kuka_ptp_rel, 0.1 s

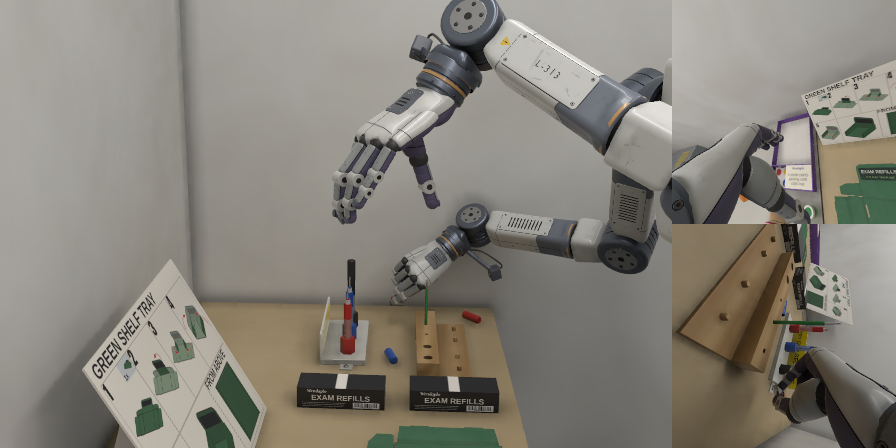R joints -27 23 61 83 86 -61 -130, 264 -678 55, 48 -54 -69, 76 65 1, 1, tips 15 36 124, 16 59 126, 7 45 65, -10 42 57, -22 41 53. L joints 91 12 -66 83 53 -98 61, 625 -8 452, 0 0 -100, -100 0 0, 96, tips 15 12 123, 21 -106 124, 4 -106 125, -13 -107 122, -28 -104 102. Torso joints 851. Base. Camera 1090 915 718, -38 -88 -27, -92 40 0

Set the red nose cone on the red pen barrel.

R: PTP_REL {A1 -0.30, A2 -0.12, A3 0.17, A4 0.97, A5 -0.39, A6 0.26, A7 1.19}
R: GRIP(0.0)
